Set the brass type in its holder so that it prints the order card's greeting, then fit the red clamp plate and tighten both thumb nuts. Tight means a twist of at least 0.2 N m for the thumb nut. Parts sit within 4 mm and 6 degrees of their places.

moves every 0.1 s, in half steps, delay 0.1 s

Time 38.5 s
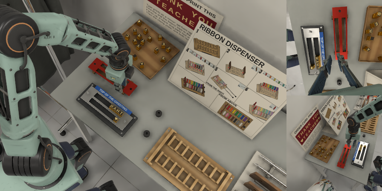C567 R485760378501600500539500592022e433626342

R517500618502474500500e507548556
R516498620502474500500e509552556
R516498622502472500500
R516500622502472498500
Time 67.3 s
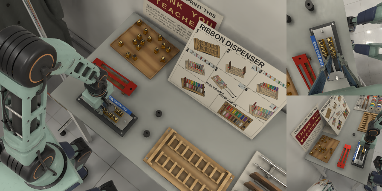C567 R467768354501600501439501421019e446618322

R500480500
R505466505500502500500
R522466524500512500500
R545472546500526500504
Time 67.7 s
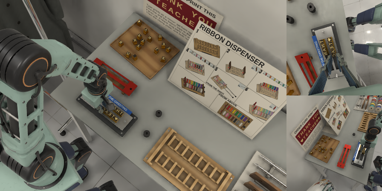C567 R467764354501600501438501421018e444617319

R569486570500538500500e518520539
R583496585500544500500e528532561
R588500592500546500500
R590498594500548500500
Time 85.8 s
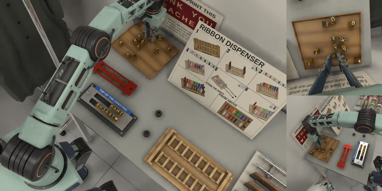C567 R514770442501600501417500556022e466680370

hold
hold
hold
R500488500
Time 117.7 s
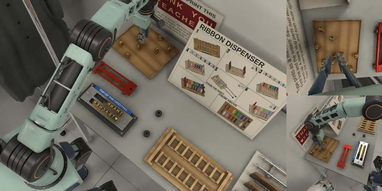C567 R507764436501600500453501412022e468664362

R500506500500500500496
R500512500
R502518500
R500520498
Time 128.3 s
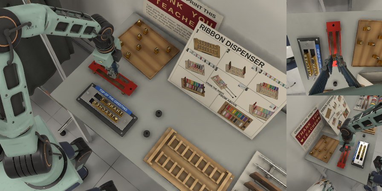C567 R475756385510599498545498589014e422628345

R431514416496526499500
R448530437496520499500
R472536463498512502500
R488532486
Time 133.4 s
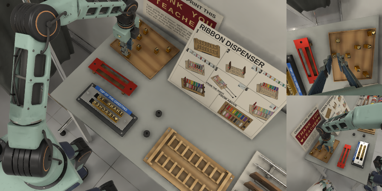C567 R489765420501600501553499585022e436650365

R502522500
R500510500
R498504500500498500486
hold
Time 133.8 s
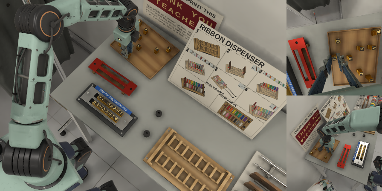C567 R489770420501600501553499585022e437652367

R500500500
hold
hold
hold
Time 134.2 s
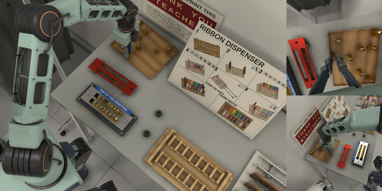C567 R489770420501600501553499585014e437653367

R500498500
R500484500
R498468498
R492446487500502500500
R482434473
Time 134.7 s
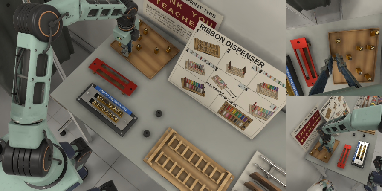C567 R489767420501600501553499585014e436651366

R467448444500504500500
R451478417500504500500e458440448
R443494405500506500500
R438496400498506500500
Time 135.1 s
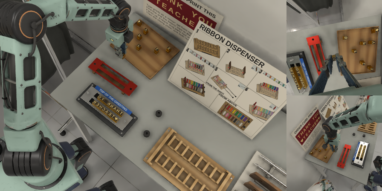C567 R482757409501600502555498584014e430638356

R440498399496506501500
R440498399496506501500
R441500401498506502500
R444504408
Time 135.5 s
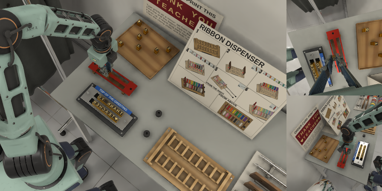C567 R468756387501600502559498581014e423626341

R459520430498504500500
R471534453
R486534477
R497526491
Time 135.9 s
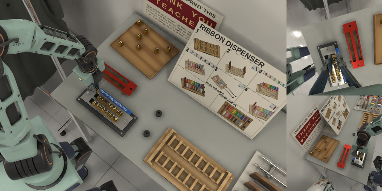C567 R458760371501600501561498579014e421621332

R500514498
hold
hold
R502504500
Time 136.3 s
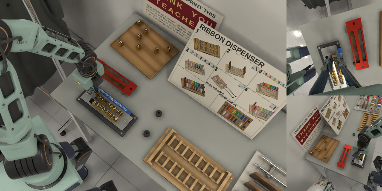C567 R458764370501600501561499579014e422622335

R504508501
R502510500
R500510500
hold
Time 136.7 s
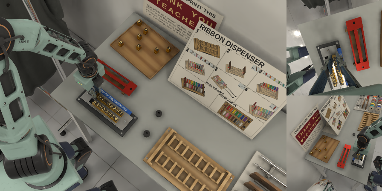C567 R458766370501600501561499579014e422623336

hold
hold
R500504500
R500508500500502500500
hold
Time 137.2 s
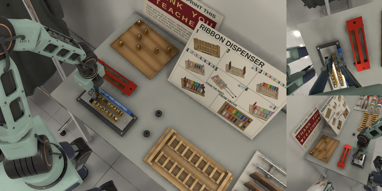C567 R458767370501600501561499579014e422623337

R502504500500500500510
R502502500500500500504
hold
hold
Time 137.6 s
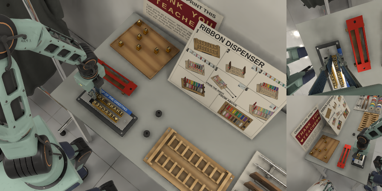C567 R459768370501600501562499579019e423624338

hold
R500498500
R500494500
R500482500
R501470504500496500500
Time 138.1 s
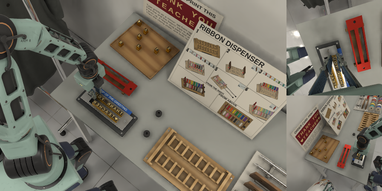C567 R459767370501600501562499579018e423623338

R510466528502484500500
R525470557502470498504
R537484583503454496500
R545496605503442496500
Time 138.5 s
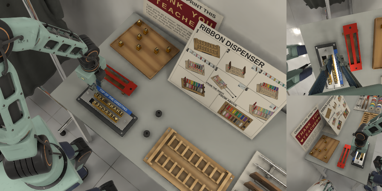C567 R461760376501600502552498585021e423622335

R550500614503438496500e526540563
R552500616505436495500
R550500616505436493500
R550500614505438493500
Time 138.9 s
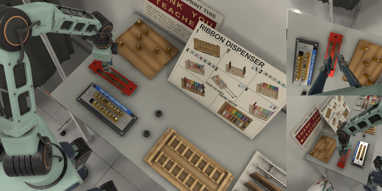C567 R472760400503600504508495600022e428630348

R552500616505436493500
R552500614505438493500
R552500614506438491500
R550500614506438491500
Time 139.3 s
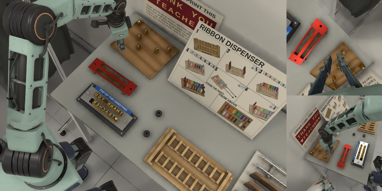C567 R484759425505600508461495592022e438642359

R550500614504438490500
R549502609504440490500
R542508598504448490500
R534514577503460492500
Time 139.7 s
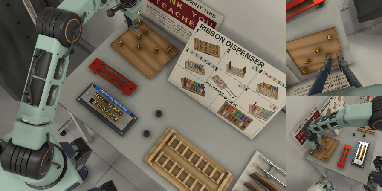C567 R495759449507599512423498564022e450660369

R521520546503478494500
R509524520504492499500
R501516504
hold
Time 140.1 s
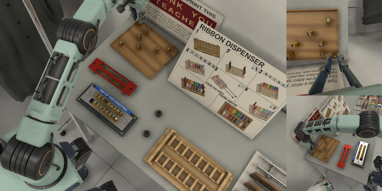C567 R500764460508599514412500548022e456676373

hold
hold
hold
R502514502
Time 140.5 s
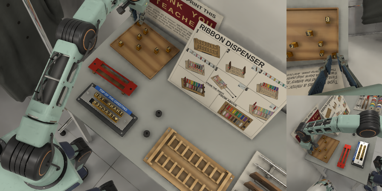C567 R500764460508599515412500548022e456675373

R503526505
R504528503
R502520502
R500512502
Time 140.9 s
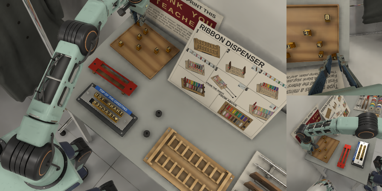C567 R501768460508599515413500548022e457678374

R500506502500500500486
hold
hold
hold
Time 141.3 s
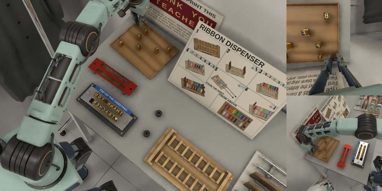C567 R501770461508599515413500548015e457680374

R500498498
R500484500
R498464498500502500500
R491442482500510500500
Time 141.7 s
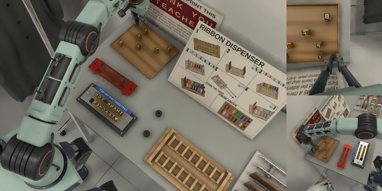C567 R501769461508599515413500548014e457679374

R480432462498520502500
R467450432497534504500e450398471
R457482408495546505500
R449496390495556503500
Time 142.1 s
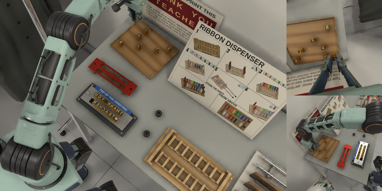C567 R496757453509599513421499561014e450662369

R444498385495558503500
R442498383495558503500
R446498386493558503500
R446498386493560503500
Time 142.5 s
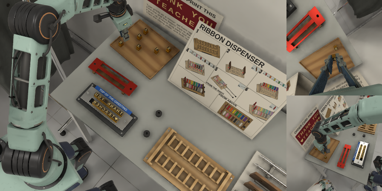C567 R484756429511599509453497588014e436642359

R444500387496560501500
R444500385496560499500
R446498386496560499500e441464452
R446498388496558499500
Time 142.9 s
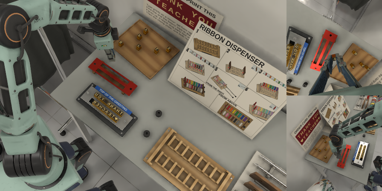C567 R472756404512599502496498600014e424631348

R446498388494558497500
R447500390495558495500
R449502394497554495500
R458516412497544495500
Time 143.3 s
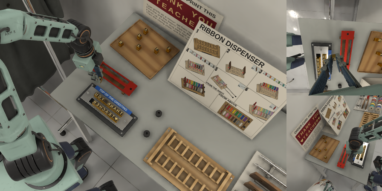C567 R460756379513599496539499592014e413623335

R472532439498532498500
R485536469498520498500
R496530489
R498516498
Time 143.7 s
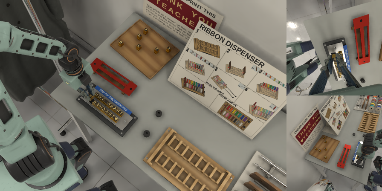C567 R453762365513599492561498579014e408622332

R500504500
hold
hold
R502506498
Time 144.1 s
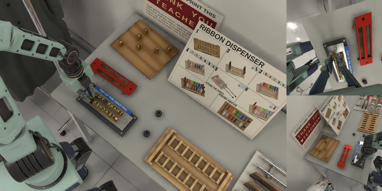C567 R453764365513599492562498579014e408623334

R505510497500498500500
R505512497
R502510498
R500506500
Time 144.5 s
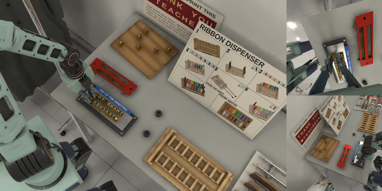C567 R453766365513599492561498579014e409624335

hold
hold
R500504500
R500508500
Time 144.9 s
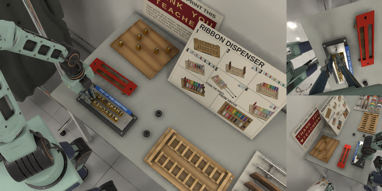C567 R453766365513599492561498579014e409624336

R500508500
R500504500500500500510
R500502500500500502504
hold
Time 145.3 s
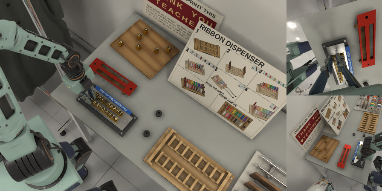C567 R453768365513599492561499579018e409625337

R500500500500500500500
hold
R500498500
R500494500
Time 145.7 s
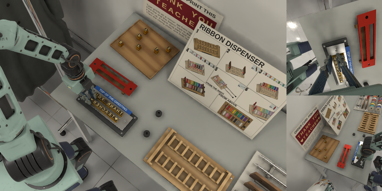C567 R453768365513599491561499579018e409625338

R500484502
R501474504
R513468518502500502500
R526468537503500505540
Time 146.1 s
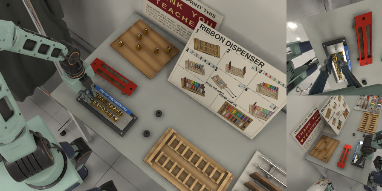C567 R454764365513599492561499579018e409624335

R545482560505498507540
R556498576506498511540
R563504585508498512540
R562504581509498510536
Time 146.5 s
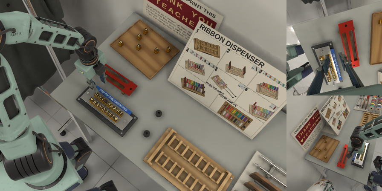C567 R464761379506600496560500580045e416625339

R549512569507498507500
R538520553507498507500
R521524530
R507520509
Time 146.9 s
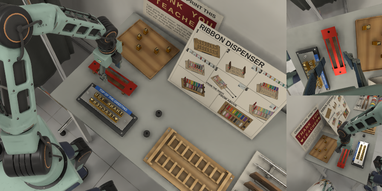C567 R474764393500600500559500581074e427632350

R498512500
Re493502503
hold
hold
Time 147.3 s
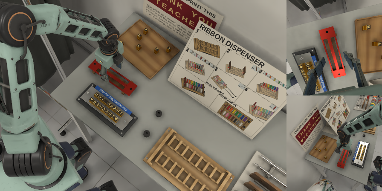C567 R475766393501600501559499581074e428634352

R498514500
R498528500
R498530500
R500518500
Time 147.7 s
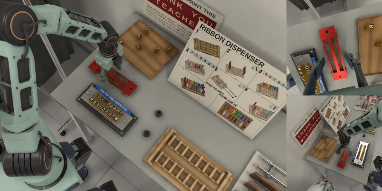C567 R474770393501600501559499581074e428635353

R500510498
R500504500
hold
hold
R500500500500498500472
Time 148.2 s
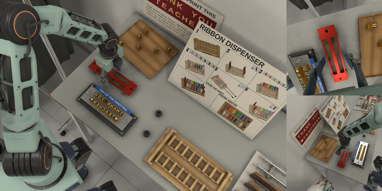C567 R474772393501600501559499581074e429636355

hold
R500500500500500500500
hold
hold
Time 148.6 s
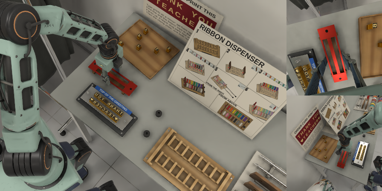C567 R474772393501600501558499581058e429636355

hold
R500492500
R500478500
R499456492
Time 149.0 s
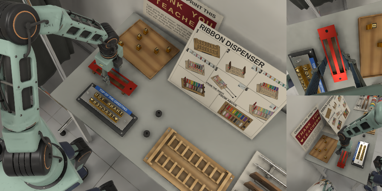C567 R474771393501600501559499581058e429636354

R498434477
R494440450500502500500
R490470415
R489494397498502502500
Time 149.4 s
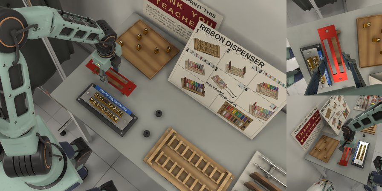C567 R473759385501600502559498581058e426628345

R490500391498504502500
R490502399
R490508415498502500500
R494514440
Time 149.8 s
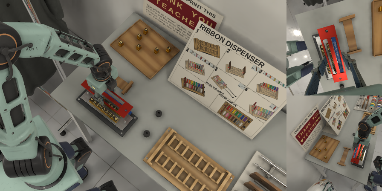C567 R470759362500600501561499579058e428620331

R499520471
R499518492
R500510500
hold
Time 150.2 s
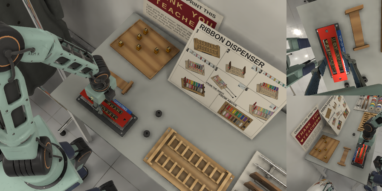C567 R470763356500600500561499579058e429619330

hold
R500502500
R500504500
R502504498
R502504500
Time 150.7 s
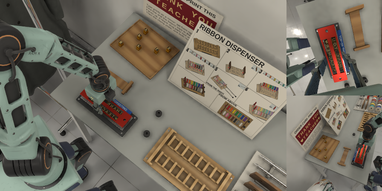C567 R470764357501600500561499579058e430620331

R500506500
R498506500
R498504500
hold
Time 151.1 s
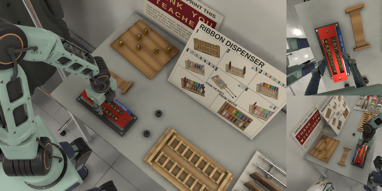C567 R470765356501600500561499579058e430620332

hold
R502500500
R502504500
R500506500
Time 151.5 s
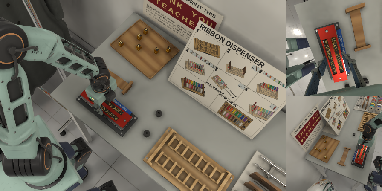C567 R470765356501600501561499579058e431620332

R500508500
hold
hold
hold
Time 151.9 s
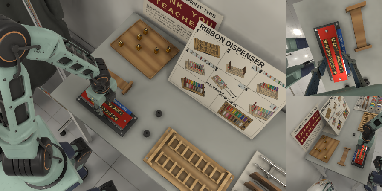C567 R470767356501600500561499579058e431621333

R500504500
R500510500
R500510500
R500508498
hold
